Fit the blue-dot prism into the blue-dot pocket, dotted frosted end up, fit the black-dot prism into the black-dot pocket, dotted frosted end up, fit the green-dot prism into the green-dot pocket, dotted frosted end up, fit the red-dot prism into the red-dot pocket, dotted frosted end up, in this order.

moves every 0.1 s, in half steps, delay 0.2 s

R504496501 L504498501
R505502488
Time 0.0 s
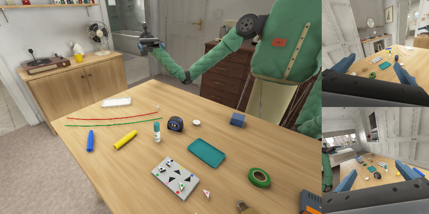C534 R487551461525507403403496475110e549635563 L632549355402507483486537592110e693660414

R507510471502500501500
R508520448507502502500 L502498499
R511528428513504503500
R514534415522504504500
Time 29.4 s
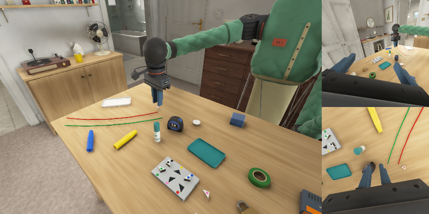C534 R492592395500600500433500574023e509565517 L632549355402507483487537592110e693659414

R495536603502450499500
R496554590502450499500
R497568580500450500500
R500580566500458500500
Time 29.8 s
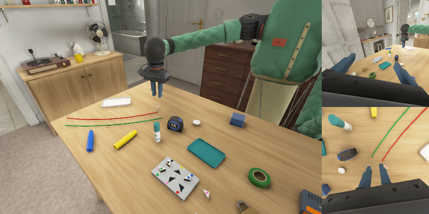C534 R491597418500600500410500544023e507565541 L632549355402507483487537592110e693659414

R499578550502470499500
R500564531502482499500
R501544518500492500500
R503524510
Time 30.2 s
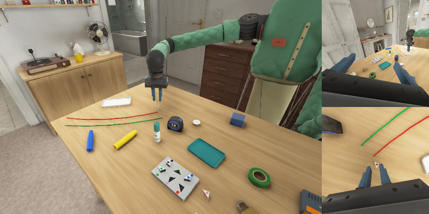C534 R490613432500600500401500515023e510567556 L632549355402507483487537592110e693659414

R503510503
R502502501
hold
hold
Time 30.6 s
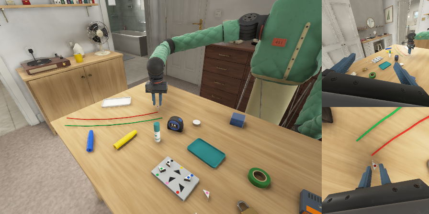C534 R490621435500600500401500511023e510569559 L632549355402507483487537592110e693659414

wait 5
R504496499
hold
hold
R502496499
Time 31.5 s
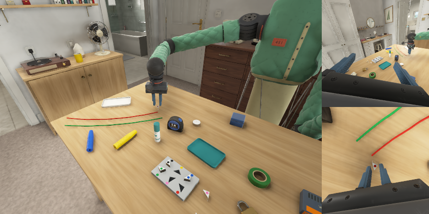C534 R490621435500600500401500511023e510569559 L632549355402507483487537592110e693659414

R502498499
R502508499
R502520499499498498500
R502522499
R502514499500500500500
R504506501
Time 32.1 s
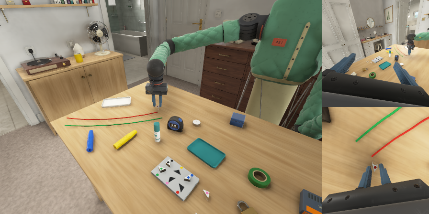C534 R490623435501600500401501510023e511570559 L632549355402507483487537592110e693659414

R504500501
hold
R502496499500500500477
hold
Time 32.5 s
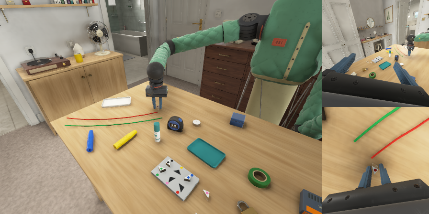C534 R490626434501600500401501510023e511571559 L632549355402507483487537592110e693659414

hold
hold
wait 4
R502484501
R502470501
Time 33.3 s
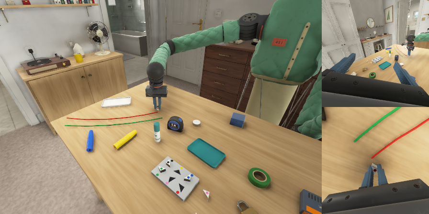C534 R490626434501600500401501510013e511571559 L632549355402507483487537592110e693659414

R502450499
R503434495500504500500
R505414488500518500500
R507402479500532500500
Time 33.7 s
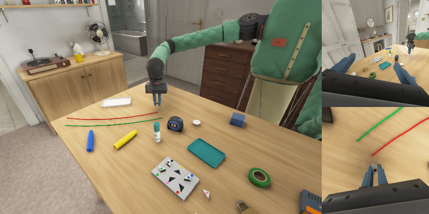C534 R490619434501600500401501511013e510569559 L632549355402507483487537592110e693659414

R507406467499542498500
R510418454499550498500
R513434440499556498500e490490428
R516448431499556498500e493494421
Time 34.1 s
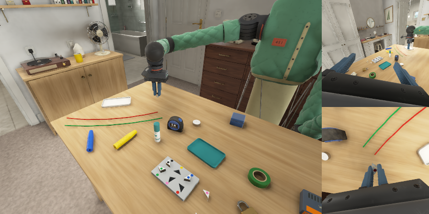C534 R491600429502600499406502535013e509565554 L632549355402507483486537592110e693659414

R516462425499554498500
R518472422498554499500
R519482418498554501500
R518490416498556501500
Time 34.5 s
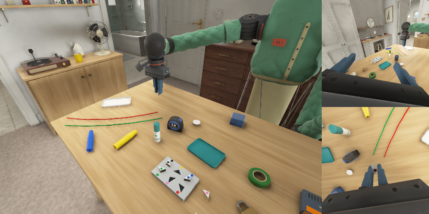C534 R493591414503600498428503569013e507564539 L632549355402507483487537592110e693660414

R520496416498554501500
R520496416496556499500
R518496416496556501500
R518496416498554501500
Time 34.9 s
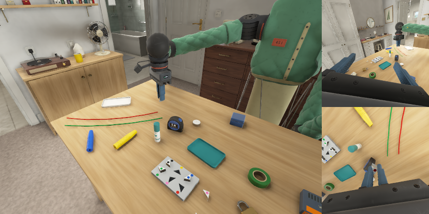C534 R497590396502600496462505592013e508565522 L632549355402507483487537592110e693660414

R520496416498554501500
R521498417496554501500
R520496416496556501500
R520496414496556501500
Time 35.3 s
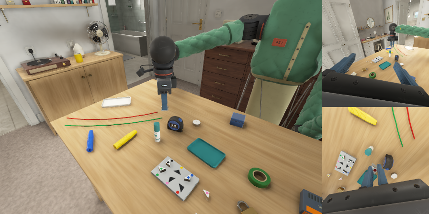C534 R500590378500600494501506600013e511567505 L632549355402507483487537592110e693659414

R520496416497554503500
R521498417497554503500
R520502416499556502500
R520508416499556502500
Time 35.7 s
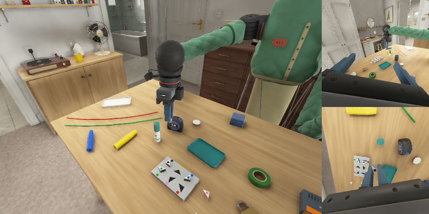C534 R504590360497600492541508591013e517567488 L632549355402507483487537592110e693659414

R521516417497554503500
R518524422497554503500
R517536427497556503500
R516544431499554504500 L502496501
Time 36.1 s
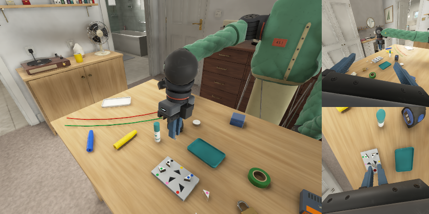C534 R507593342493600493574510567013e525566470 L632549355402507483487537592110e693659414

R516558437499554504500
R514564446497552503500
R512576455499544502500
R509576464499532502500
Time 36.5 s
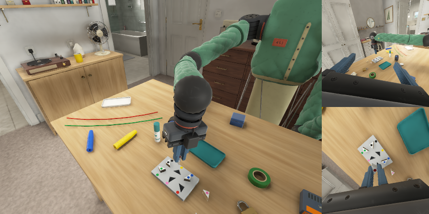C534 R511604327489599497594512533013e536567455 L632549355402507483486537592110e693659414

R508562477499518502500
R503540489
R501520498
R500508500
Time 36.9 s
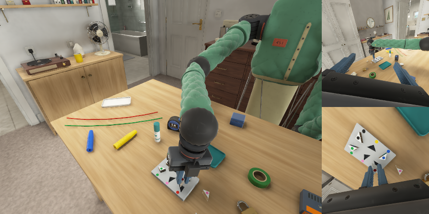C534 R512619320487599498598513513013e545571446 L632549355402507483486537592110e693659414

R501500502500500500500
L501498502
hold
R501498502
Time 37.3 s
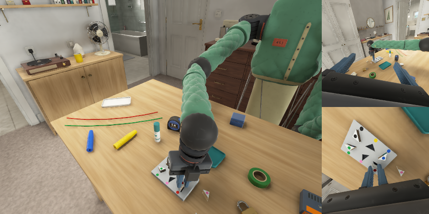C534 R512621319487599498598513513013e546572445 L632549355402507483486537592110e693659414

hold
hold
R503496503
hold
hold
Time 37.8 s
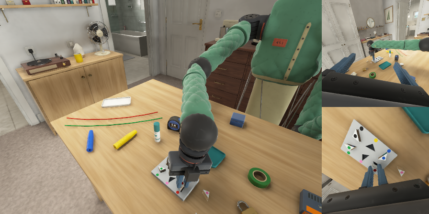C534 R512622319487599498598513513013e546572444 L632549355402507483486537592110e693659414

R501500504
R502502506
R502504506
R503502503
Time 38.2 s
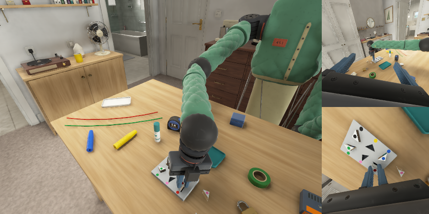C534 R512622319487599498598513513013e546572445 L632549355402507483487537592110e693659414

R505500503
R507498502
R505498503501500498500
R501500504500500494500
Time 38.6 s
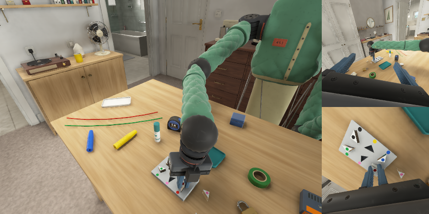C534 R513623320487599498598513513013e546573445 L632549355402507483486537592110e693659414

R499500502501502489500
R499502502502502485500
R501502502502500485500
R501502504501500489500
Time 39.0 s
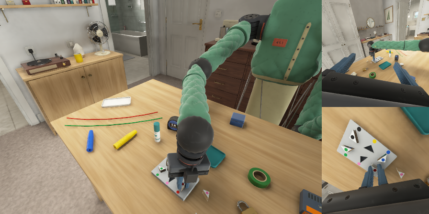C534 R513624320493600499599507512013e547573444 L632549355402507483486537592110e693659414

R501500504
hold
hold
hold
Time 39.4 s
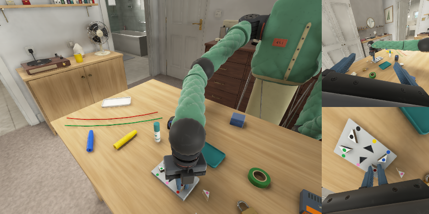C534 R512625320499600500599501512013e549572442 L632549355402507483486537592110e693659414

R501496504499500498510
R501496504499500498507
hold
hold
R502488501
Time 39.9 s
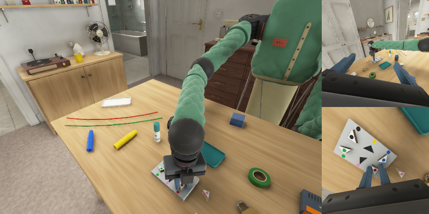C534 R512625320500600500599500512020e549572442 L632549355402507483486537592110e693659414

R502474501
R504454505500494500500
R505438509500486500500
R509424516500476500500
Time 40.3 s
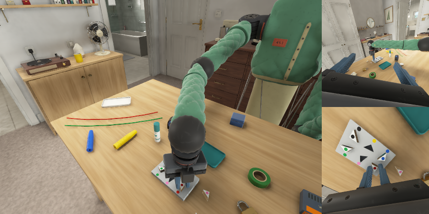C534 R513622320500600500599500513020e549571442 L632549355402507483486537592110e693659414

R516414529500464500500
R523416539500458500540e475490523
R525424545500458500540
R524438541499466498540
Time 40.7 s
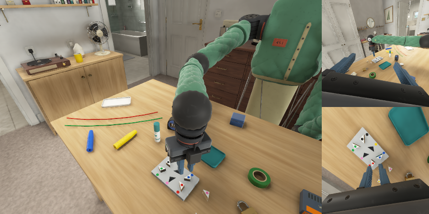C534 R515606324499600500594501533020e543567446 L632549355402507483487537592110e693659414

R519454532499478498529
R514470521501488498500
hold
hold
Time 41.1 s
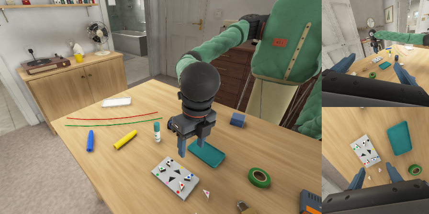C534 R519595331499600499585501553064e536566454 L632549355402507483487537592110e693659414

R502498501500500500500
hold
R501496504
hold
hold
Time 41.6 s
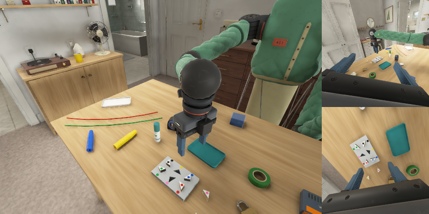C534 R520594332500600500585500553070e536566454 L632549355402507483487537592110e693659414

hold
hold
hold
hold
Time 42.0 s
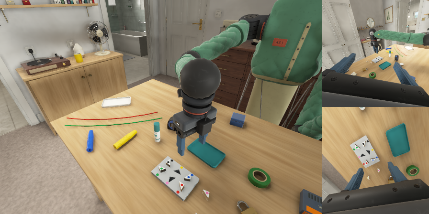C534 R519594332500600500585500553070e536566455 L632549355402507483487537592110e693659414

hold
hold
hold
hold
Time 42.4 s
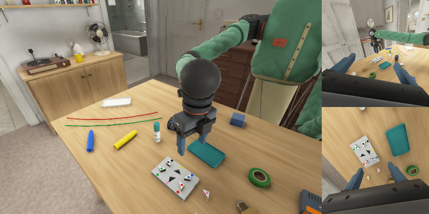C534 R519594332500600500585500553070e536566455 L632549355402507483486537592110e693659414

done
